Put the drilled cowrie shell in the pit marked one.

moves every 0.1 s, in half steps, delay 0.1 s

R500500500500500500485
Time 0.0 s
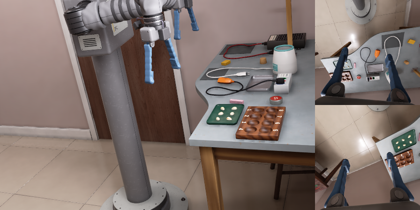C523 R488603557500600500566500575124e498553639 L518605690500600500566500575124e536545771

R511508509500494500500
R526520525500486500471
R548536545500476500500
R563550560500468500465
R572560571500464500500
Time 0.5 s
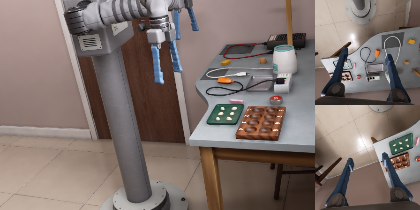C523 R496609564500600500555500583080e500557646 L517605690500600500566500575124e536545771

R575562572500462500485
R571560568500464500500
R563554560500466500500e496592549
R555548553500470500500e486630527
R539536537501480498500e482628505
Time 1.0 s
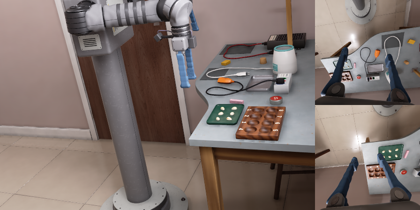C523 R511622579499600499530501595065e500575660 L517605690500600500566500575124e536545771

R522518520501490498500e481592489
Re485564478
Re485550474
R501502498503500499485e487542475
R517518516503490499500
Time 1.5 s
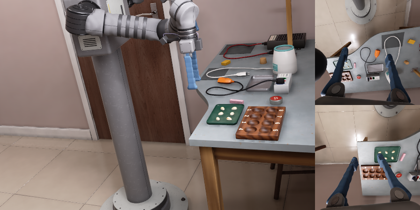C523 R514624582499600500526501597065e496591657 L517605690500600500566500575124e536545771

R541542540501476498500
R546544544500474500500
R529528528
R510508507500496500485e493518497
R517518516501490498500e487528499
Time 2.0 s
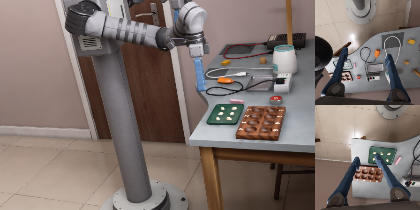C523 R520631588499600500513501599035e493599659 L517605690500600500566500575124e536545771

R536536533501480498500e477548503
R535538535501480498500
R520522520
hold
hold
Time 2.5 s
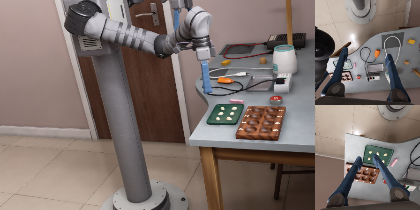C523 R525636593500600500503500600035e490606660 L517605690500600500566500575124e536545771

R504504502500498500490
R516520503500492500500e496510494
R530540507500486500485e491518492
R545562517500478500500e484528493
R554578530500472500500e474542491
R554586546501468498500
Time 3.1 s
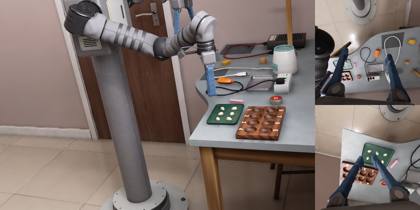C523 R531644595499600500493500600020e487610659 L517605690500600500566500575124e536545771

R547584553501468498500e459560493
R535570555501472498500e464550502
R523552547501478498500e473536508
R513530530
R505512513501494498500
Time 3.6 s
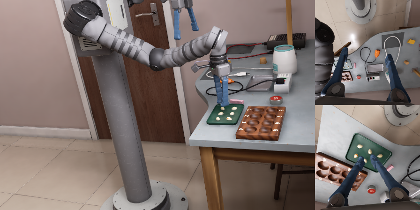C523 R540660606499600500472500596020e481620658 L518605690500600500566500575124e536545771

R501502503
hold
hold
R487520499500506500500
R476540500500510500500
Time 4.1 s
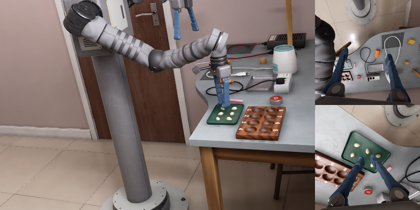C523 R540661607500600500471500596020e480620659 L517605690500600500566500575124e536545771

R476548500
R489540500
R498532499
R500526500
hold
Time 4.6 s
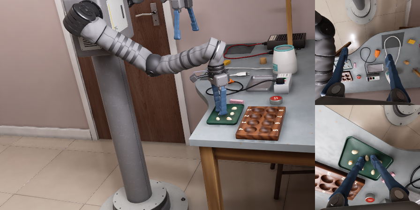C523 R537670607500600500475499597020e476625659 L517605690500600500566500575124e536545771

hold
R500510500
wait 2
R500508500
R499504502500500500490
R499504502500500500490
R499504502500500500490
hold
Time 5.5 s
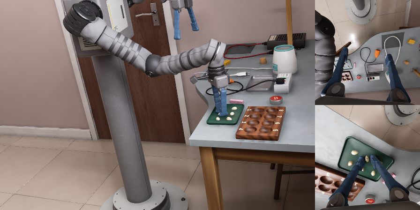C523 R537670607500600500475500597013e476625659 L517605690500600500566500575124e536545771

R500504500
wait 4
R500502500496500498500e491510500
R500500500493500497500e485516500
R500498500e483518495
R500496500496500498500e489512491
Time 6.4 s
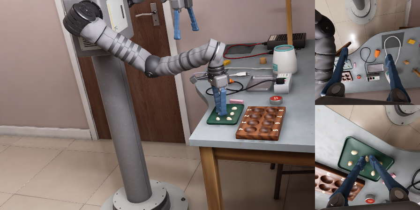C523 R537670607501600497475503597012e474627659 L517605690500600500566500575124e536545771

R498492499e495506491
R498492499
R500492500
hold
hold
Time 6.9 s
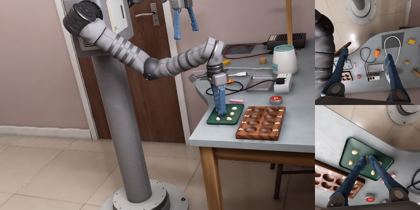C523 R537668607501600496475504597010e473628658 L517605690500600500566500575124e536545771

R500500500500500500503
R500500500500500500503
R500500500500500500503
R500500500500500500503
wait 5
R500500500504500502508
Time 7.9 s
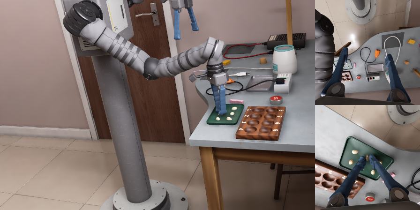C523 R537668607501600496475504597013e473628658 L517605690500600500566500575124e536545771

R499500502507500503500
R500500500508500501500
hold
R500500500502500501500
hold
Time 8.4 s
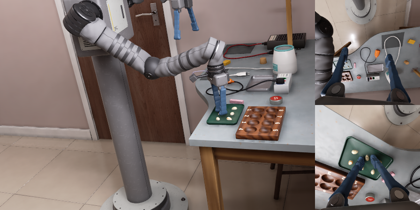C523 R537668607501600500475500597021e475626657 L517605690500600500566500575124e536545771

hold
hold
R499502497500502500500
R498506495500504500500
R498510495500504500500
R499514497
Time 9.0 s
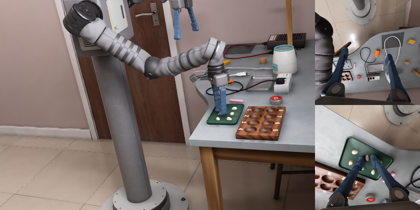C523 R537669606500600500476500597021e475627656 L517605690500600500566500575124e536545771

R500512500
hold
R500506500500500500490
hold
hold
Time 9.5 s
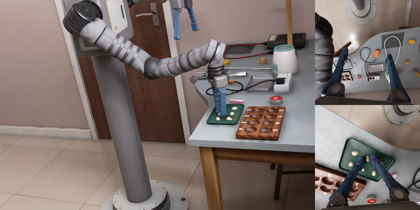C523 R537670606500600500477500597021e474627656 L517605690500600500566500575124e536545771

hold
hold
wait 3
R497502501505500502500
R497500501510500502500
R497498501
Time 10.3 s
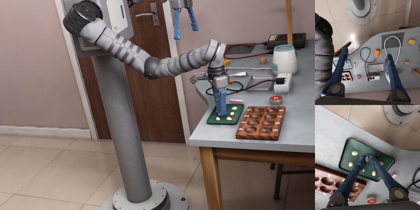C523 R537670606499600503477497597013e475626655 L518605690500600500566500575124e536545771

R500496500
R500492500
R502490501
hold
R500496500
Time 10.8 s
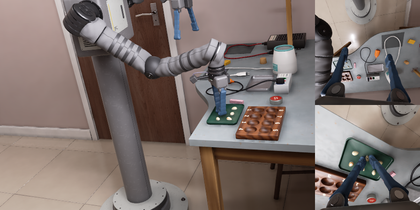C523 R537668606499600505477495597011e476625655 L517605690500600500566500575124e536545771

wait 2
R500500500
R500500500500500500510
R500500500496500500500
R501500498492500499500
R502500501492500499500
hold
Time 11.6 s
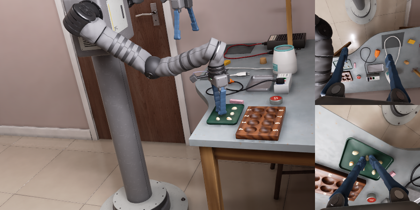C523 R537668606499600501477498597019e475626656 L517605690500600500566500575124e536545771

hold
hold
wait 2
R497502501500502500500
R495504502
R495510502500502500500
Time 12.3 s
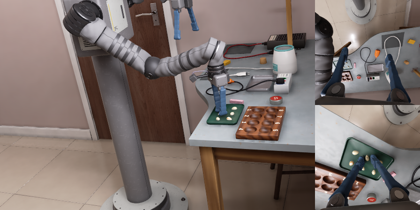C523 R536669606500600500478500598021e475627657 L517605690500600500566500575124e536545771

R497514501
R500512500
hold
R500506500500500500490
hold
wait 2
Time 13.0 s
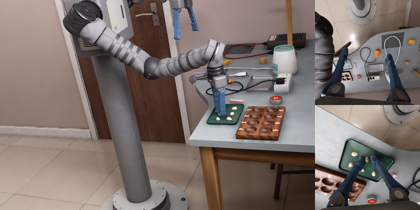C523 R536670606500600500478500598021e474627657 L517605690500600500566500575124e536545771

R500506500
hold
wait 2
R500502500496500498500
R500500500492500499500
R500498500492500499500
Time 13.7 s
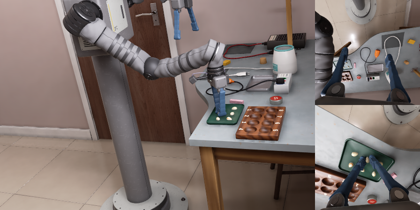C523 R536670606500600499478501598012e473628658 L517605690500600500566500575124e536545771

R500496500
R500492500
R500490500
hold
hold
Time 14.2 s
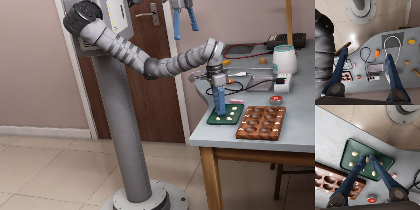C523 R536669606501600496478504598012e473628659 L517605690500600500566500575124e536545771

hold
R505484498501500498500
R516470494500500496500
R539458486499500493500
R558460477499500493500e531466464
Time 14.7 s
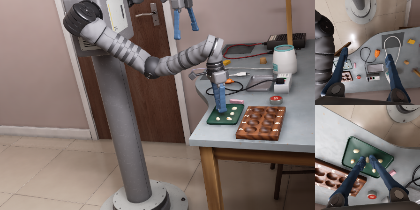C523 R539664605503600496479505598012e476625658 L517605690500600500566500575124e536545771

R574466471499500493500e536456453
R581476470500500491500e538450453
R585486470500500491500e538446458
R588494469498500490500e536442459
R586506468499500488500
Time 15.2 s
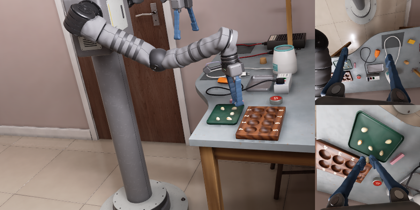C523 R557659599508600495479506597012e485613647 L517605690500600500566500575124e536545771

R584514469499500488500
R570522476499500488500
R551526483
R530526491499500493500
R515522496
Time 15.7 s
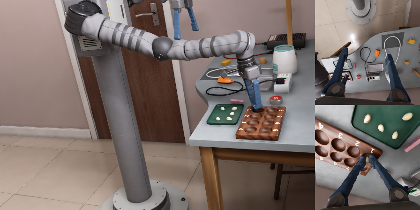C523 R571664594513599495479508597012e490601638 L517605690500600500566500575124e536545771

R505514498
R503506499499500497500
hold
R500500500
hold
